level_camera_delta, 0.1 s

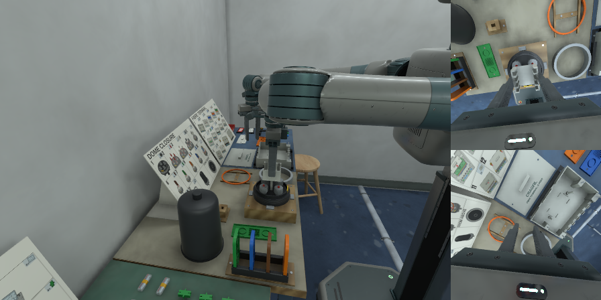R 113 433 1088, 0 100 0, 98 0 19, 39. L 156 433 773, 0 100 0, 24 0 97, 65. Base. Camera 601, -2 41 91, 100 4 0

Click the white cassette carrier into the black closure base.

R500500500500500500500 L500511501501500500488 B500500500
